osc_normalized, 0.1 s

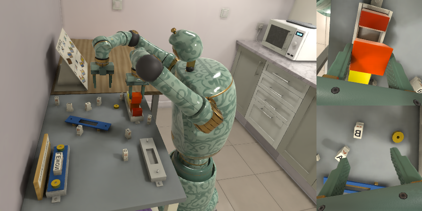R 536 -145 132, 0 0 -100, -100 -10 0, 65. L 368 -65 115, 0 1 -100, 99 11 1, 49. Base. Camera 494 915 689, -21 -82 -53, -98 17 11

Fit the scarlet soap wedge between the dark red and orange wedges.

[0.000, 0.000, 0.000, 0.000, 0.000, 0.000, -0.18, -0.002, -0.002, -0.024, 0.000, 0.000, 0.000, 0.19, 0.000, 0.000, 0.000]
